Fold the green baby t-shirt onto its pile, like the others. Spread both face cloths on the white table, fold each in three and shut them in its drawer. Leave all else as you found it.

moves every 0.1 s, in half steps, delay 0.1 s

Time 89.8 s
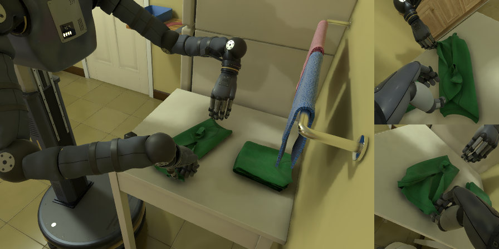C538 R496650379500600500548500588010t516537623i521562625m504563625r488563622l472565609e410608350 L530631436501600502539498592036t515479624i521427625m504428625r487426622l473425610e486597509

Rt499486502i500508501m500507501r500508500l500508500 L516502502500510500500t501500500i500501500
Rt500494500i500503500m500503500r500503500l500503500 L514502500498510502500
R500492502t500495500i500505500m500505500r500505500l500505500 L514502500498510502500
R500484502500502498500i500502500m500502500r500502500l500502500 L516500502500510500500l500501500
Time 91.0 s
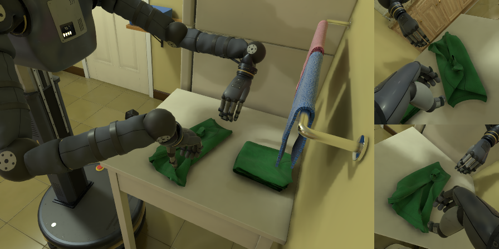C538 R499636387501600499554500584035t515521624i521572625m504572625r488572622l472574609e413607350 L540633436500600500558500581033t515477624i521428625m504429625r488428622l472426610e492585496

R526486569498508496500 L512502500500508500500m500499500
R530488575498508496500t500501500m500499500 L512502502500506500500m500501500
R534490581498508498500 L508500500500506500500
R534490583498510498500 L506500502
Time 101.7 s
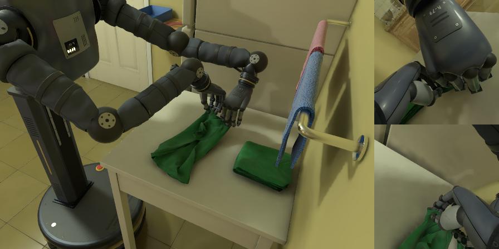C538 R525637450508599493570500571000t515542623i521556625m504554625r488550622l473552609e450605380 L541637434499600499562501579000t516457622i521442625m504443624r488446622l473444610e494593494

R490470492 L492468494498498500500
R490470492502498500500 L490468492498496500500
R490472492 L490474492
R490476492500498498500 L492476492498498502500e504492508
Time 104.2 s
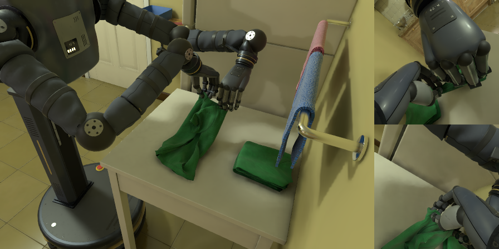C538 R517618443514599500565491575000t515542623i521556625m504554625r488550622l473552609e448602369 L534618428495600493556509582000t516457622i521442625m504443624r488446622l473444610e496590499

R482460480506494496500 L486462482494496504500
R479462478506494496500 L484460482494494504500
R479460476506494496500 L484460480492494504500
R477458475506494496500 L483458478492494504500
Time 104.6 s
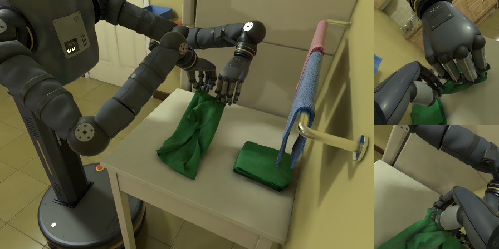C538 R513609439517598505561486578000t515542623i521556625m504554625r488550622l473552609e445601363 L531609424492599488553514584000t516457622i521442625m504443624r488446622l473444610e496589499

R475456473508494494500 L481458478492496504500
R475458473508494494500 L479458476492496504500
R475460471508494496500 L479458476492494506500
R475460471508494496500 L481458476492494506500e504488502
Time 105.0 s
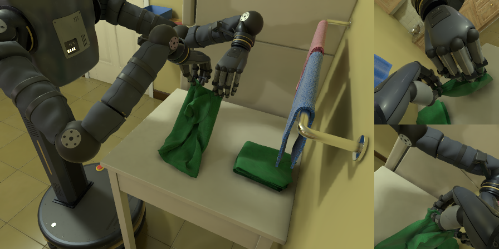C538 R507599432521597512557478579000t515542622i521556625m504554625r488550622l473552609e441599355 L526599419489598481549522585000t516457622i521442625m504443624r488446622l473444610e496589497

R473460469508492496500 L481460474492494504500e508482508
R473460469508492494500 L479460474490494504500e504490504
R473462469508492494500 L477462475490494504500
R473462467510492496500 L477462475490494504500
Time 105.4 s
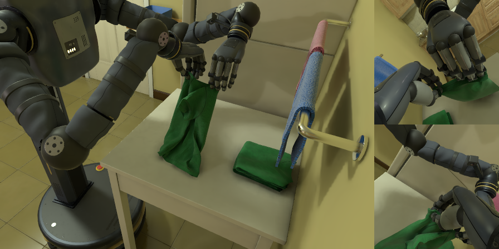C538 R502590426525595519551471581000t515542622i521556625m504554625r488550622l473552609e436598349 L522590413487596474544529585000t516457622i521442625m504443624r488446622l473444610e497586498

R475464465510492496500 L479464472490492504500
R475466467510492496500 L479466472490492506500
R475470467510492496500 L479468474490494504500
R475470467508492496500 L479470474490494504500
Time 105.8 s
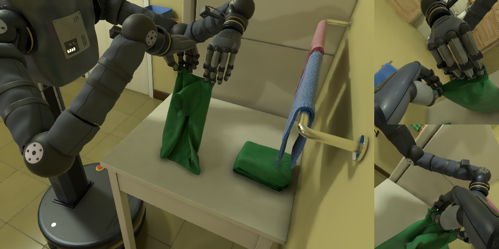C538 R496582418527592527545463581000t515542622i521556625m504554625r488550622l473552609e430598343 L517582407485593467538537585000t516456622i521442625m504443624r488446622l473444610e496587496

R475472469508494496500 L479472474490494504500
R477474471508494496500 L479474474490494504500
R479476470508494496500 L481476476492494502500
R479476472506494496500 L483478478492496502500
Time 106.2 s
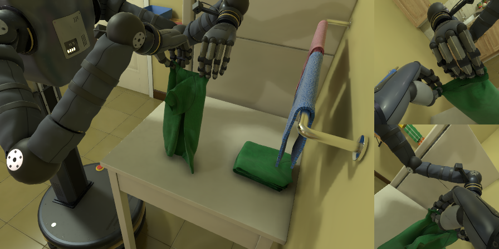C538 R491576412529589534539456581000t515542622i521556625m504554625r488550622l473552609e425598339 L512576401484590459533544584000t516456622i521442625m504443624r488446622l473444610e496588494

R481480474506494496500 L484480480492496504500
R483482476506496498500 L484482480494496504500
R483484478506496498500 L488482482494496502500
R486486480504496498500 L490486486
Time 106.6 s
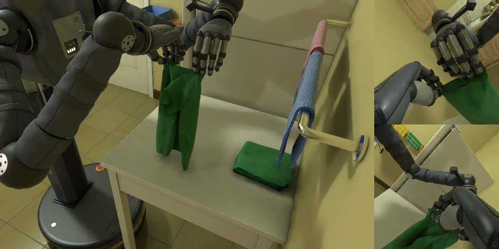C538 R487571406530587540535451580000t515542622i521556625m504554625r488550622l473552609e421598337 L509571396483587455529548582000t516456622i521442625m504443624r488446622l473444610e495588491

L492492492496498500500
R498498498
hold
hold
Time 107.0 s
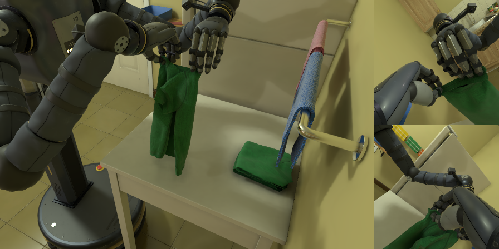C538 R486570404530586541534450580000t515542622i521556625m504554625r488550622l473552609e420598337 L507570395483586452528550582000t516456622i521442625m504443624r488446622l473444610e495589491

hold
hold
hold
hold
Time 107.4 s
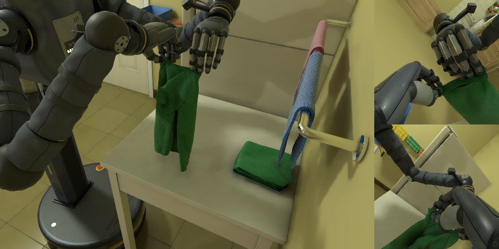C538 R486570404530586541534450580000t515542622i521556625m504554625r488550622l473552609e420598337 L507570395483586452528550582000t516456622i521442625m504443624r488446622l473444610e495589491

hold
hold
hold
hold
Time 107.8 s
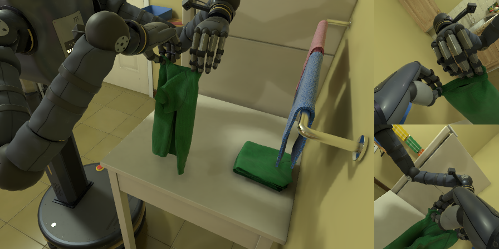C538 R486570404530586541534450580000t515542622i521556625m504554625r488550622l473552609e420598337 L507570395483586452528550582000t516456622i521442625m504443624r488446622l473444610e495589491

hold
hold
hold
hold
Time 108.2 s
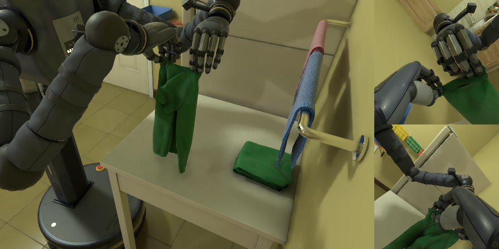C538 R486570404530586541534450580000t515542622i521556625m504554625r488550622l473552609e420598337 L507570395483586453528550582000t516456622i521442625m504443624r488446622l473444610e495589491

hold
hold
hold
hold
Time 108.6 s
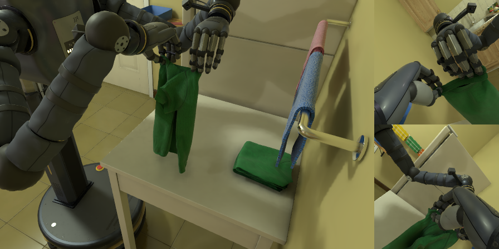C538 R486570404530586541534450580000t515542622i521556625m504554625r488550622l473552609e420598337 L507570395483586453528550582000t516456622i521442625m504443624r488446622l473444610e495589491

hold
hold
hold
hold
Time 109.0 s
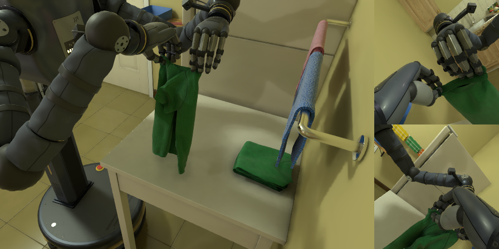C538 R486570404530586541534450580000t515542622i521556625m504554625r488550622l473552609e420598337 L507570395483586453528550582000t516456622i521442625m504443624r488446622l473444610e495589491

hold
hold
hold
hold
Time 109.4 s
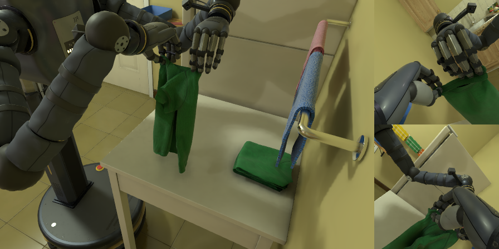C538 R486570404530586541534450580000t515542622i521556625m504554625r488550622l473552609e420598337 L507570395483586453528550582000t516456622i521442625m504443624r488446622l473444610e495589491

hold
hold
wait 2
R502504506 L502504506502500500500
R504510514498498502500 L506510512504500500500
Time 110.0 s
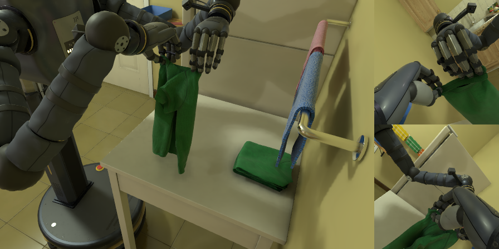C538 R486570404530586541534450580000t515542622i521556625m504554625r488550622l473552609e420598337 L507570395483586453528550582000t516456622i521442625m504443624r488446622l473444610e495589491

R504514518496498502500 L508514518504500498500
R506514520494500502500 L508516520504498498500
R509514522494500502500 L508516520506498498500
R509516524496498502500 L509516522506498498500
